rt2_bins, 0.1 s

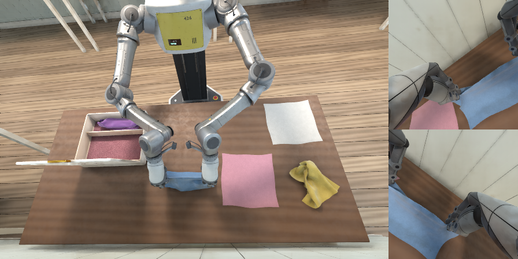R 821 -102 113, -1 0 -100, 100 0 -1, 0, tips 17 43 135, 27 53 135, 7 54 136, -12 51 132. L 820 93 115, -1 0 -100, -100 1 1, 0, tips 18 -45 135, 27 -54 136, 6 -55 136, -11 -51 132. Base. Camera 1006 108 999, -44 -7 -89, 1 100 -9

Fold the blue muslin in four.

0 124 128 134 128 128 128 255 128 128 128 128 128 128 128 128 128 128 128 128 124 128 134 128 128 128 255 128 128 128 128 128 128 128 128 128 128 128 128 128 128 128
